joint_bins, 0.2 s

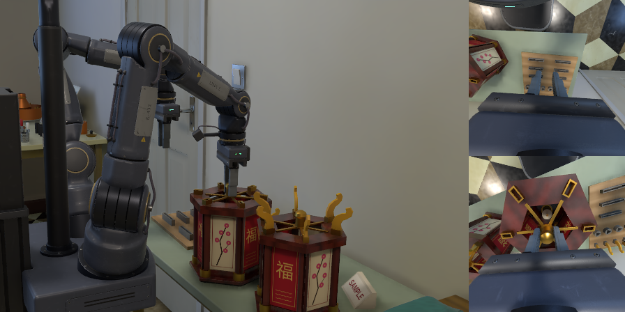R joints -62 23 -45 107 -3 63 31, 383 -104 224, 0 0 -100, 19 98 0, 27. L joints -8 -3 9 111 -19 79 21, 327 206 292, 0 0 -100, 1 100 0, 22. Torso joints 447. Base. Camera -312 -1381 642, 47 85 -22, 88 -48 2

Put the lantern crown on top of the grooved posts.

130 130 129 130 129 124 127 2 128 128 128 128 128 128 128 51 128 128 128 128
